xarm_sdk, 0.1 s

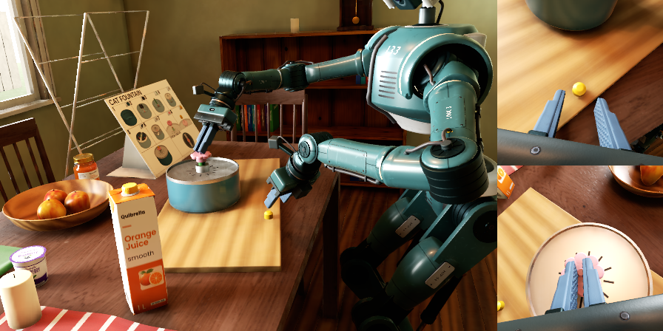R 608 30 916, 42 51 -75, 78 -63 1, 9. L 405 182 826, 42 -49 -77, -76 -65 -1, 39. Base. Camera 386 1183 1262, 8 -94 -33, -100 -6 -5
right.set_servo_cartesian([608.4, 30.4, 916.0, 179.1, -41.0, 51.7])
right.set_gripper_position(66)
left.set_servo_cartesian([404.5, 182.1, 825.8, -179.5, -40.1, -49.8])
left.set_gripper_position(301)
base.move(0.0, 0.0, 0.0)

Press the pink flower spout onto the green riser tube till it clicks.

right.set_servo_cartesian([608.8, 29.5, 899.1, 179.4, -39.7, 51.5])
right.set_gripper_position(0)
left.set_servo_cartesian([405.8, 182.2, 824.6, -179.7, -40.0, -49.7])
base.move(0.1, 0.1, 0.0)
